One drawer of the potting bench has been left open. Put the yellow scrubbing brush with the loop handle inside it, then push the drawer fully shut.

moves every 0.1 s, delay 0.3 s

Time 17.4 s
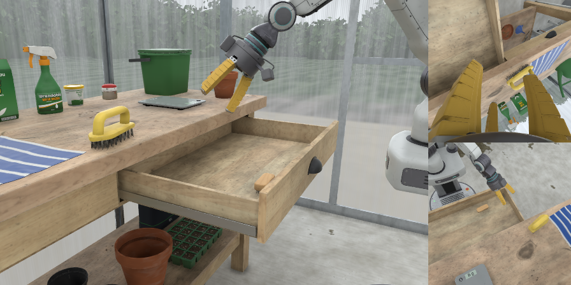C516 R495539467433575497464464414080e595462471

R462502505500500519500
R462502505500500519496
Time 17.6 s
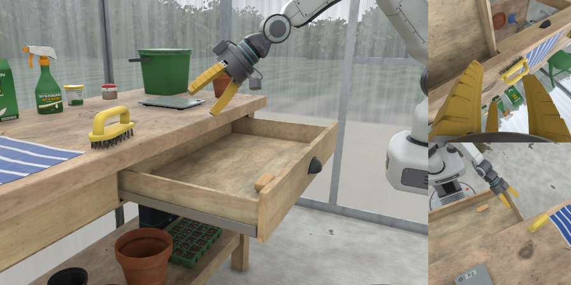C516 R484540467421562497470458414078e589467472

R461502505501500519500
R461503505501500519497
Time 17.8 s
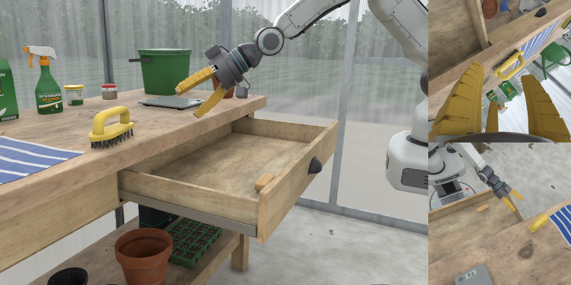C516 R476540468414551497476455414075e584472472

R463502505501500519500
R465502504500500518500
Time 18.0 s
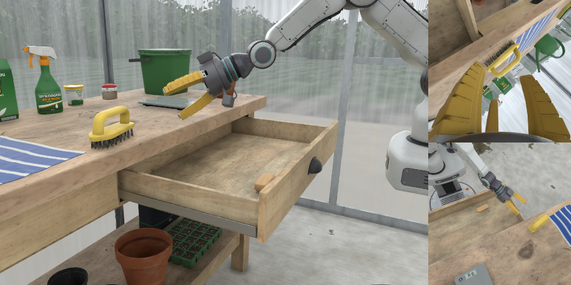C516 R467541469408539498482452414072e578479472

R471501504500500516500
R479501503500500512500
